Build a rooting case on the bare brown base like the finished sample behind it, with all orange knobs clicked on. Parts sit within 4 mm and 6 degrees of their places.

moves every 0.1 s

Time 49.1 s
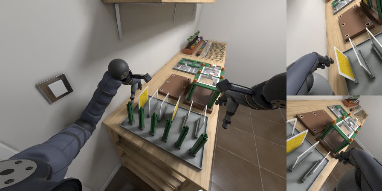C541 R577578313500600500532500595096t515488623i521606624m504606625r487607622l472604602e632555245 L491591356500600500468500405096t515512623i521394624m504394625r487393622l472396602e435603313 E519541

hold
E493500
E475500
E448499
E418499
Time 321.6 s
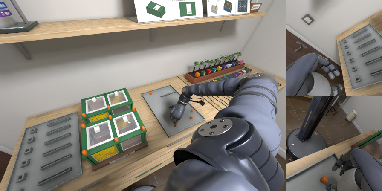C543 R558656348500600500442500419016t515525624i515569625m506543574r490540566l479539560e603557321 L371583241500600500563500422018t515470624i524437625m506436626r490460566l478461559e392547142 E462544

hold
hold
R500503500
R500507500
R500511500
R500513500
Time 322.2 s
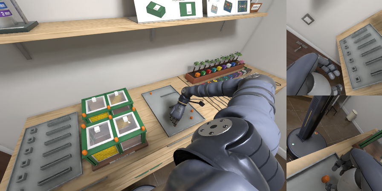C543 R558657348500600500442500419016t515525624i515569625m506543574r490540566l479539560e602559322 L371583241500600500563500422018t515470624i524437625m506436626r490460566l478461559e392547142 E462544

R500513500
R500512500t501504500i500497500
R500510500t501505500i500496500
R500507500t500505500i500496500
Rt500504500i500496500
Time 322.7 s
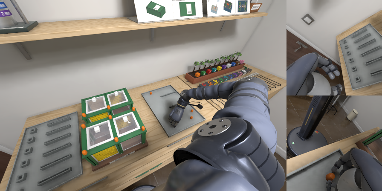C543 R558664348500600500442500419011t515528624i515566625m506543574r490540566l479539560e601563323 L371583241500600500563500422018t515470624i524437625m506436626r490460566l478461559e392547142 E462544

Rt500504500i500496500
Ri500496500
Ri500497499
Rt500506498i501493498m500500498r500500498l500500498
Rt501511497i502489497m501500497r500500497
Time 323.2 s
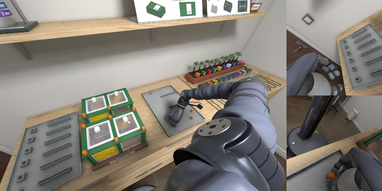C543 R558664348500600500442500419005t515532624i516562625m506543574r490540565l479539559e601563323 L371583241500600500563500422018t515470624i524437625m506436626r490460566l478461559e392547142 E462544

Ri501490497l501500497
Rt501510497m500500497r500500497
R500499500m500500497r500500497l501501498
R500495500m500500497l500500498
R499490500t501510497m500500497r500500497l500500498
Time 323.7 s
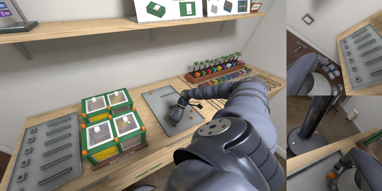C543 R558663348500600500442500419003t515534624i516561625m507543569r490540561l479540555e601562323 L371583241500600500563500422018t515470624i524437625m506436626r490460566l478461559e392547142 E462544

R494482501500502500500
R488474504500506500500m500500497r500501497l500501498
R481468507500510500500
R475465508500512500500m500500497l500501498
R469463511500514501500m500501498r499501498l500501498
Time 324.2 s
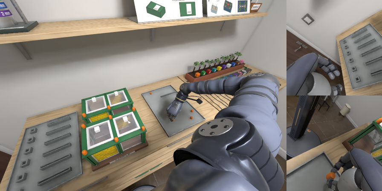C543 R550649351500600500432500427003t515534624i516561625m507543565r490541558l479541553e603556321 L371583241500600500563500422018t515470624i524437625m506436626r490460566l478461559e392547142 E462544

R466464512500516501500
R463466512499516501500
R461469512499516501500m500501499r500502499
R459471513500516500500
R458472514500517500500
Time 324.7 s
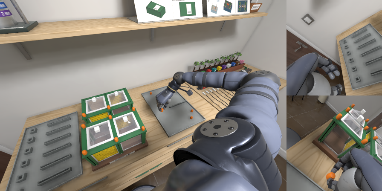C543 R530631357500600500413499451004t515534624i516561625m507545563r490543556l478541551e602555322 L371583241500600500563500422018t515470624i524437625m506436626r490460566l478461559e392547142 E462544

R457473513500517501500
R457474513500516501500e488507512
R457474512500516501500e484507514
R456476512500517501500e482507515
R455483509500517501500
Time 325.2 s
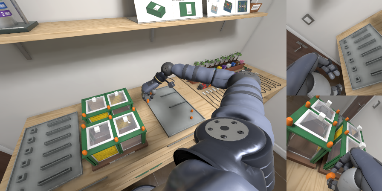C543 R506617364499600500402498480004t515534624i516561625m507545563r490543556l478541551e595560329 L371583241500600500563500422018t515470624i524437625m506436626r490460566l478461559e392547142 E462544

R454489506500516501500
R455496502500515501500
R458501500500514501500
R467504499500511500500
R477504499500508500500
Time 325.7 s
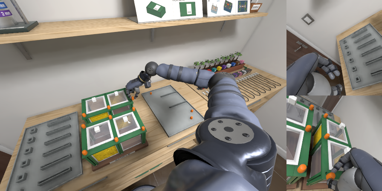C543 R485615366498600500400498504004t515534624i516561625m507545563r490543556l478541551e582566337 L371583241500600500563500422018t515470624i524437625m506436626r490460566l478461559e392547142 E462544

R488502499
hold
hold
hold
hold
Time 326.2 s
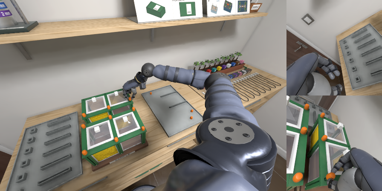C543 R480616366498600500400498509004t515534624i516561625m507545563r490543556l478541551e580567338 L371583241500600500563500422018t515470624i524437625m506436626r490460566l478461559e392547142 E462544

hold
R500501501
R501502501
R501504501
R501505501
R501506500
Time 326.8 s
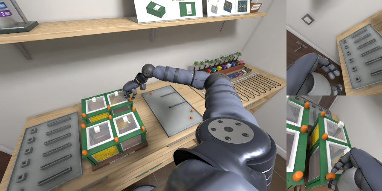C543 R480617366498600500400498509004t515534624i516561625m507545563r490543556l478541551e580567338 L371583241500600500563500422018t515470624i524437625m506436626r490460566l478461559e392547142 E462544

R500507500
R500506500
R500504500t501508498i501493498
R500502500t500503499i500498499
Rt500499500i500501500
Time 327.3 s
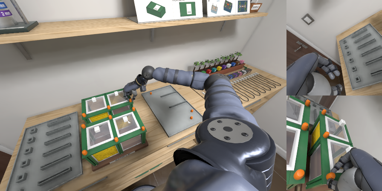C543 R480620366498600500400498509005t515533624i515562625m507545563r490543556l478541551e580568338 L371583241500600500563500422018t515470624i524437625m506436626r490460566l478461559e392547142 E462544

Rt500498500i500502500
Rt500497500i500503500
Rt500496500i500503500
Rt500496500m500500501r500499501l500500501
Ri500502500m500499505r500498504l500500503
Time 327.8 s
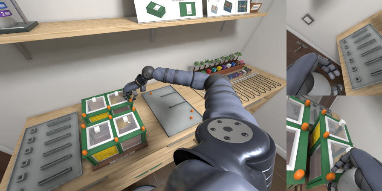C543 R480620366498600500400498509011t515529624i515565625m507545563r490543556l478541551e580568338 L371583241500600500563500422018t515470624i524437625m506436626r490460566l478461559e392547142 E462544

R500499500t500498500m500499506r500499503l500499503
R500495499m500500505r500498506l501498505
R500490499i499501500m499501504r500499504l500499503
R505489499t500499500m499501503r500500504l500500503
R510491500i500501500r500500503l500500502
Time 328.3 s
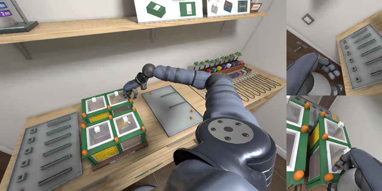C543 R482616366498600500400498509014t515527624i515567625m506545570r490541563l478540557e581567337 L371583241500600500563500422018t515470624i524437625m506436626r490460566l478461559e392547142 E462544

R512495500m500500502r500499503
R511499499m500500502r500500502
R508504500r500500501l501500501
R504508501r500500501
R502510501m500499501
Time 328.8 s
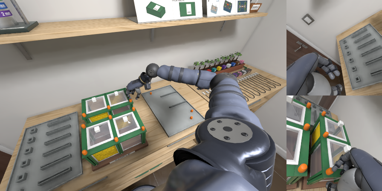C543 R485616366496600501400496509015t515527624i516567625m506545572r490540566l479540559e584565336 L371583241500600500563500422018t515470624i524437625m506436626r490460566l478461559e392547142 E462544

R503514501l500499501
R504517502i499500501m500499501
R505519503m500500501
Ri499501502m500500501
R504516502
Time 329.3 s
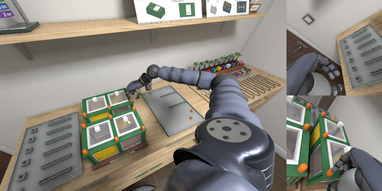C543 R485617367494600501401494509013t515527624i515565625m506544574r490540566l479539560e585566336 L371584242500600501563500422018t515470624i524437625m506436626r490460566l478461559e391547143 E462544

R502510501i499503502
R501502501i499504502
R500498501e499494502
R498496501e497494503
R493496500i500501500e493500504
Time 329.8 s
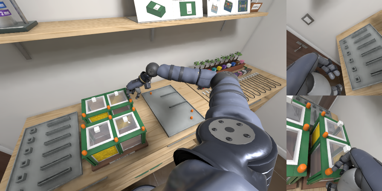C543 R485615366497600500400497509015t515526624i515569627m506544574r490540566l479539560e584564335 L371583241500600500563500422018t515470624i524437625m506436626r490460566l478461559e392547142 E462544

R488500499i500499499
R487504499
R490508500t501503500i501492499
R495512501t501504500
R499514500
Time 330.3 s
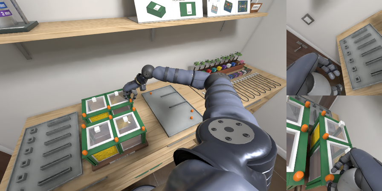C543 R480619366498600500400498509009t515529624i516562626m506544574r490540566l479539560e580567338 L371583241500600500563500422018t515470624i524437625m506436626r490460566l478461559e392547142 E462544

R501509500t500503501
Rt500503501i500499500
Rt500501500
Rt500503499i500495499r500500499
Rt500506497i501490497m500500497r500500497l501501498
R500500500t500508497
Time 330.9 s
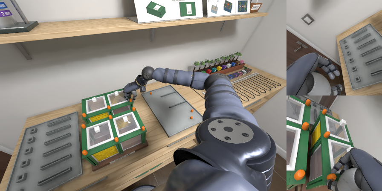C543 R480621366498600500400498509005t515532624i516559625m506544573r490540564l479539559e580568338 L371583241500600500563500422018t515470624i524437625m506436626r490460566l478461559e392547142 E462544

R500497500t501508497i502491497m500500497r500500497l501500497
R500494499t501509497i502491497m500500497r500500497l500500497
R500494499t501510498i502490497m500500497r500500497
Rm500500497r500500497l500500498
Rm500500497r500500497l501501498
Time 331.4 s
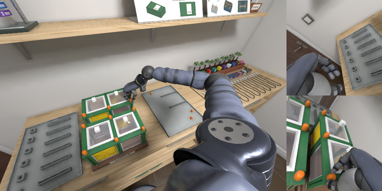C543 R480619366498600500400498509005t516532624i516559625m506544568r490540560l479539555e580567338 L371583241500600500563500422018t515470624i524437625m506436626r490460566l478461559e392547142 E462544

Rt501510497m500500497l501501498
R500498500t500507498i500492497m500500497r500501497l500501498
Rt500506498i500493498m500500497l500500498
R500500500t500505498i500494498m500501498l500501499
R500502500r499502500
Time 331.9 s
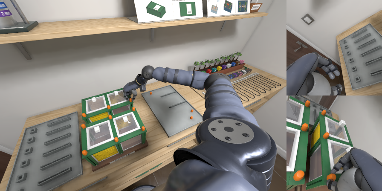C543 R480619366498600500400498509006t515531624i516559625m506545564r491541557l479541552e580567338 L371583241500600500563500422018t515470624i524437625m506436626r490460566l478461559e392547142 E462544

R500503500i501494498
Rt501509497i501491497
R501502499t501508498i501493498r500500499
Rt500503499i500498499
Rt500499500i500501500r500499500
R500500500t500497500i500502500
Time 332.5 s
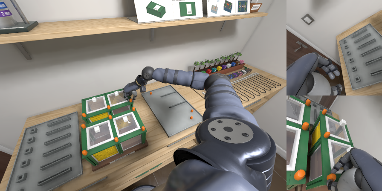C543 R480621366497600500400497509007t515531624i516560625m506545564r490542557l479541552e580568338 L371583241500600500563500422018t515470624i524437625m506436626r490460566l478461559e392547142 E462544

Rt500496500i500503500
Rt500495500i499504500
Rt500498500i499505500m500500501r500500501l500500501
Ri499505500m500500502r500500502l500500503
R500499500i500503500m500497505r500499506
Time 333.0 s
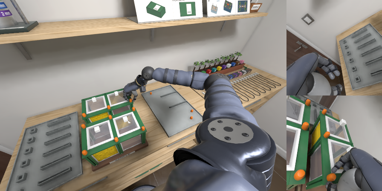C543 R480621366498600500400498509014t515526624i515565625m506545564r490541558l479541553e579568338 L371583241500600500563500422018t515470624i524437625m506436626r490460566l478461559e392547142 E462544

R500493500m500499504l501498505
R501484500500501500500t500498501i500502500r500500504
R505474502500504500500m500500502r500500502
R510468504500506500500m500500502r500500502l500500502
R520470505500510500500m500500502r500500502l500500502
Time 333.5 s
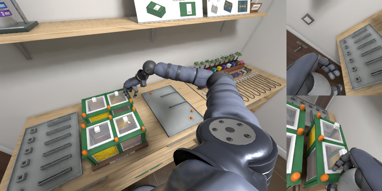C543 R482610367498600500401498514016t515525625i515569625m507543570r490540564l479539558e582564337 L371583241500600500563500422018t515470624i524437625m506436626r490460566l478461559e392547142 E462544

R530476506500513500500m500500502
R540488506500515500500m500500502r500500501
R548497506500516500500m500500502
R552502506499516500500m500500502
R553504506499516500500m500500502
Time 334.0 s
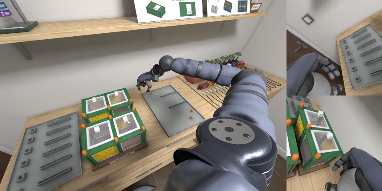C543 R505604370498600501409498541017t515525625i515569625m507543572r490540566l479539560e599555325 L371583241500600500563500422018t515470624i524437625m506436626r490460566l478461559e392547142 E462544

R552505506500516499500
R552505506500516499500
R553505506500516500500e523481467
R554505506500517500500
R553505506499517500500
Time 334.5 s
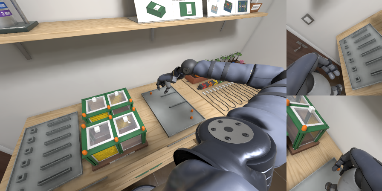C543 R534607374498600502426498567016t515525625i515569625m507543574r490540566l479539560e613544307 L371583241500600500563500422018t515470624i524437625m506436626r490460566l478461559e392547142 E462544

R553506505499516499500
R552507506500516499500
R549511506500516499500
R546518505500516499500
R542526504500516500500
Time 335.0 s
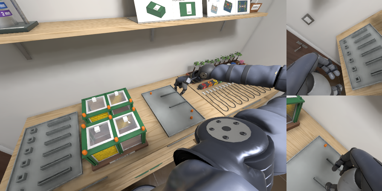C543 R559612377499600501447499585016t515525625i515569625m507543574r490540566l479539560e618536296 L371583241500600500563500422018t515470624i524437625m506436626r490460566l478461559e392547142 E462544

R538533504500517500500
R536539503499517500500e500507503
R534541503499516500500e501512504
R533541503500516499500e501517506
R533541502500516499500
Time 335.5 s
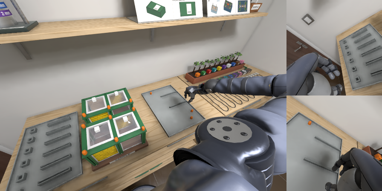C543 R581634378500600500479500598016t515525625i515569625m507543574r490540566l479539560e618540297 L371583241500600500563500422018t515470624i524437625m506436626r490460566l478461559e392547142 E462544

R533540503500516500500
R532538503500516500500
R528535502500515499500
R522527502500511499500
R516518501500508500500
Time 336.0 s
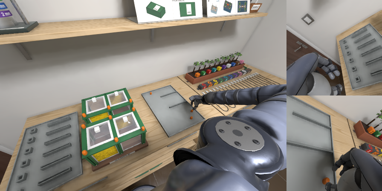C543 R597654380500600500506500600016t515525625i515569625m507543574r490540566l479539560e617550301 L371584241500600500563500422018t515470624i524437625m506436626r490460566l478461559e392547142 E462544

R508509500
hold
hold
hold
hold
R500503500
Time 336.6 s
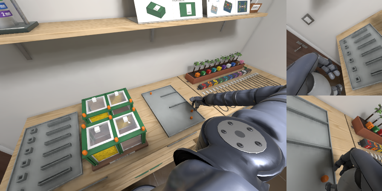C543 R599656380500600500509500600016t515525625i515569625m507543574r490540566l479539560e616551302 L371584241500600500563500422018t515470624i524437625m506436626r490460566l478461559e392547142 E462544

R501507501
R500511501
R499513501
R500513501
R501512500t500506500i500496500
